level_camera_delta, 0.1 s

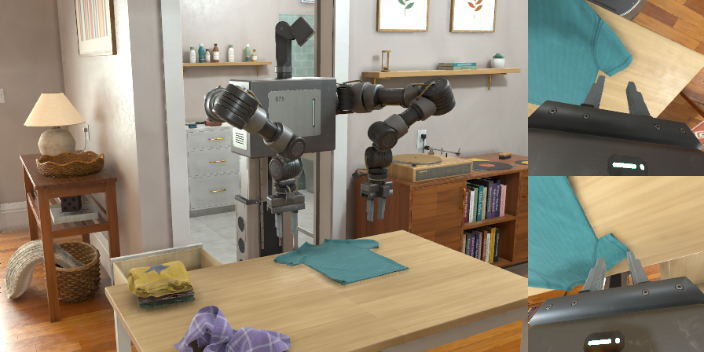R 64 536 1679, 3 100 1, -93 3 -36, 39. L 377 536 1844, -2 100 -2, 83 3 56, 39. Base. Camera 1445, 0 21 98, 100 1 0

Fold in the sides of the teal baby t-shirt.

R490506508500489499499 L500506513499511501500
